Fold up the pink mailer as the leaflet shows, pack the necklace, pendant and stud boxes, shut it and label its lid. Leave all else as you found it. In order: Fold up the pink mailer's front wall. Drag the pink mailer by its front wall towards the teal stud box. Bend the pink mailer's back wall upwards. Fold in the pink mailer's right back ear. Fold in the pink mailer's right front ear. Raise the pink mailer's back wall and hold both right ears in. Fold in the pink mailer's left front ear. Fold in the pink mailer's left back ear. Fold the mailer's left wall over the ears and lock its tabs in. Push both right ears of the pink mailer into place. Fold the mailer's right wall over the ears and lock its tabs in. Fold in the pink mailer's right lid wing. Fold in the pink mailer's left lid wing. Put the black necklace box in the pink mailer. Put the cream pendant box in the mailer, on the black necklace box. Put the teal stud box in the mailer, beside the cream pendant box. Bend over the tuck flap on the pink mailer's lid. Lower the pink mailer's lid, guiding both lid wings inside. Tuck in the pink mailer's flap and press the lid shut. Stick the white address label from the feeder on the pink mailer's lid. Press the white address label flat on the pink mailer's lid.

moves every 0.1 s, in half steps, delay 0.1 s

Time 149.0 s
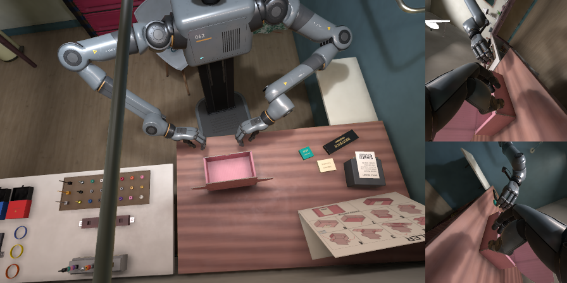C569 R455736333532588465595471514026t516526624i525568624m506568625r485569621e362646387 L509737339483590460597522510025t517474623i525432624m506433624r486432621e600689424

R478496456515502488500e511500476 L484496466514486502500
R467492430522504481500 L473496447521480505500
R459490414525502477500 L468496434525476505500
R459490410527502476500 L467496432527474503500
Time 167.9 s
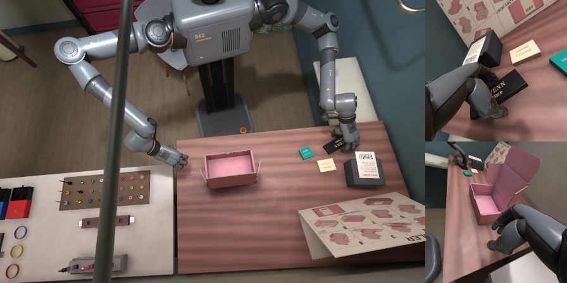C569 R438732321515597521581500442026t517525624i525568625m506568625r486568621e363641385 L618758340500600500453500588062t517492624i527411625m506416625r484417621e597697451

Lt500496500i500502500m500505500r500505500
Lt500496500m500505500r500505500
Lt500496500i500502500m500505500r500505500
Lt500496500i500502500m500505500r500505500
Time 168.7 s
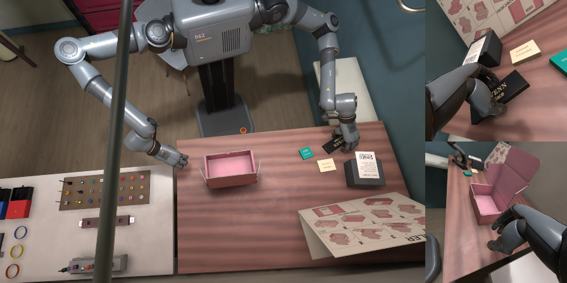C569 R438732321515597521581500442026t517525624i525568625m506568625r486568621e363641385 L618758340500600500453500588051t517487624i527414625m506425625r485427621e597697451

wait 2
Li500503500
hold
Li500503500
Li500503500
Li500503500
Li500504500
hold
Li500504500
Li500505500
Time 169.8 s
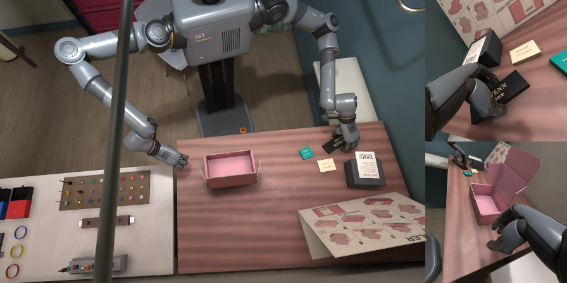C569 R438732321515597521581500442026t517525624i525568625m506568625r486568621e363641385 L618758340500600500453501588049t517488624i527420625m506424625r485426621e597697451

hold
Li500505500
Li499506500
hold
Li499507500
Li499507500
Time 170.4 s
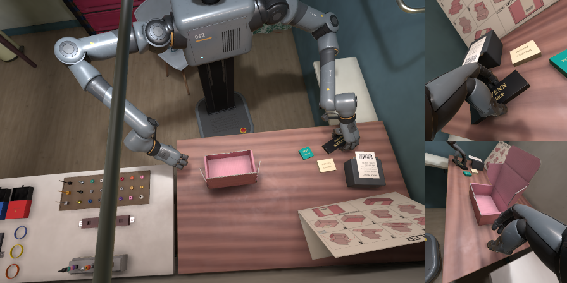C569 R438732321515597521581500442026t517525624i525568625m506568625r486568621e363641385 L618758340500600500453501588047t517488624i526425625m506424625r485426621e597697451

Lt500497500i500503499m500501500
L500500502t500492499i500504498m500502499r500501500
L500498502
Li500504499
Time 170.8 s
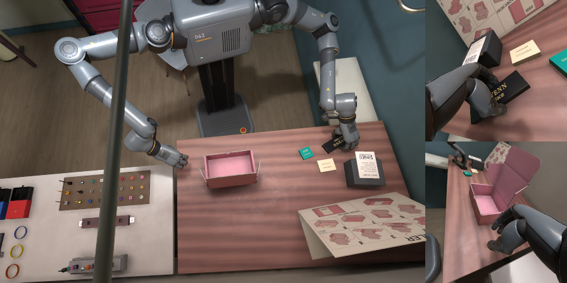C569 R438732321515597521581500442026t517525624i525568625m506568625r486568621e363642385 L618758341500600500453500588045t517487624i526426625m506425624r485426621e597697451

Lm500502500
Lt501494500
hold
hold
hold
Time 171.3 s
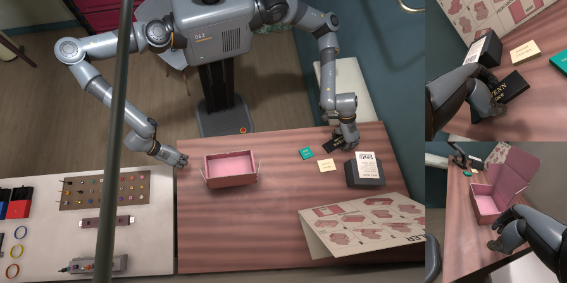C569 R438732321515597521581500442026t517525624i525568625m506568625r486568621e363641385 L618758341500600500453500588045t517487624i526426624m506426625r485426621e597697451

hold
L500498498
hold
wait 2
L494458501
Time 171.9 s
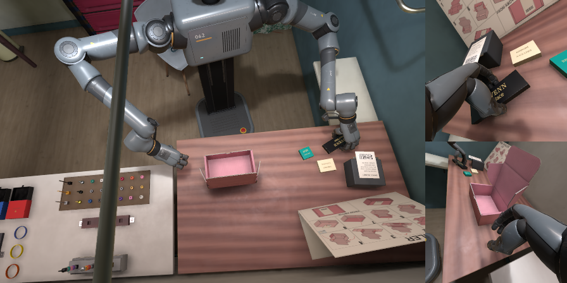C569 R438732321515597521581500442026t517525624i525568625m506568625r486568621e363641385 L618757340500600500453500588044t517487624i526426624m506426625r485426621e597697451

L484420500500502500500
L453428498500506500500
L421456496500510500500e506488501
L406474494500510500500
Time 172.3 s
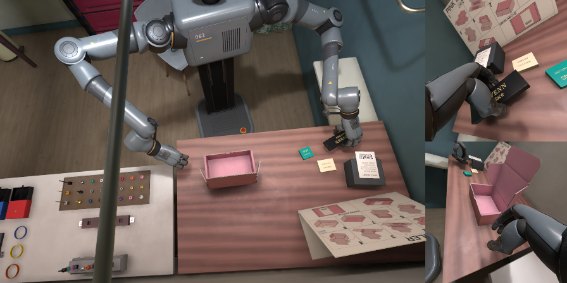C569 R438732321515597521581500442026t517525624i525568625m506568625r486568621e363641385 L613746340500600500455500589044t517487624i526426624m506426625r485426621e599693453

L404482492500510500500
L401484494500512502500
L401482494500512500500
L402484492500512500500
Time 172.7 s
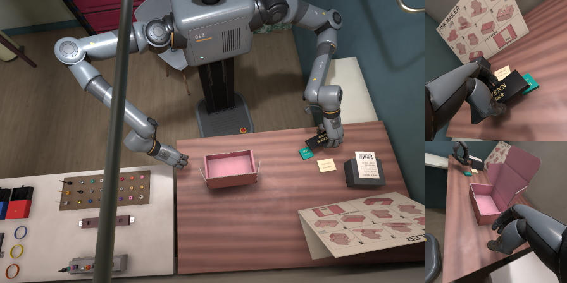C569 R438732321515597521581500442026t517525624i525568625m506568625r486568621e363642385 L591741339500600500462500593044t517487624i526426624m506426625r485426621e599695451

L402484492500512500500
L401484494500510502500
L401484494500510502500e489520459
L402484492500512500500
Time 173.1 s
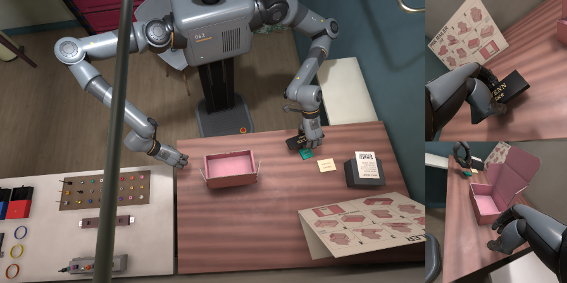C569 R438732321515597521581500442026t517525624i525568625m506568625r486568621e363642385 L569737337500600500470501595044t517487624i526426624m506426625r485426621e596700445

L402486492500512500500
L400488492500510500500
L400490490502508500500
L400492488500508502500
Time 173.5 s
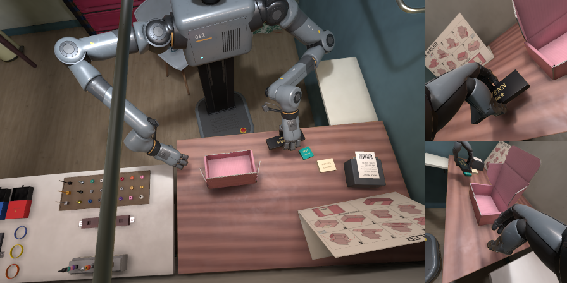C569 R438732321515597521581500442026t517525624i525568625m506568625r486568621e363642385 L548735336501600499478501597044t517487624i526426624m506426625r485426621e592705434

L402496486500508502500
L402498486500506500500e456518435
L402500486500506500500e452516435
L404500486500506500500e446516438
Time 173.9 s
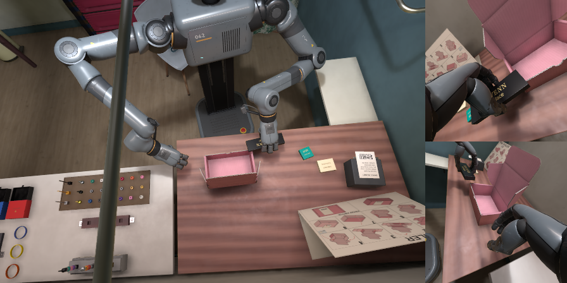C569 R438732321515597521581500442026t517525624i525568625m506568625r486568621e363641385 L523734332501600500483500599044t517487624i526426624m506426625r485426621e579712416

L403500484500506502500e442512439
L403498480500506502500
L408500471500504500500
L425502449498504500500
